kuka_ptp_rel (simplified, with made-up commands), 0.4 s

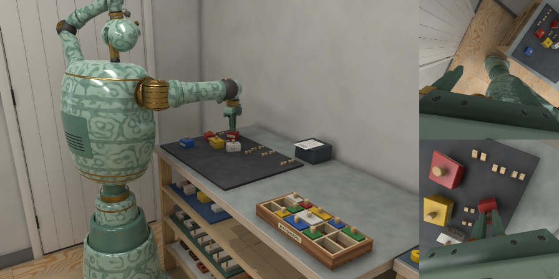R joints 95 24 -101 62 121 -94 -35, 603 -195 71, 0 -1 -100, 98 20 0, 13. L joints 168 51 -105 109 -95 143 -173, 287 240 485, 10 0 -100, 0 -100 0, 110. Torso joints 334. Base. Camera -866 -1277 680, 72 60 -34, 64 -77 -1

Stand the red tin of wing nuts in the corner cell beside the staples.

R: PTP_REL {A1 5.64, A2 0.78, A3 -0.47, A4 1.78, A5 5.67, A6 -5.14, A7 2.58}
R: GRIP(0.4)
L: PTP_REL {A1 0.03, A2 -0.06, A3 -0.06, A4 -0.13, A5 -0.06, A6 0.06, A7 -0.14}
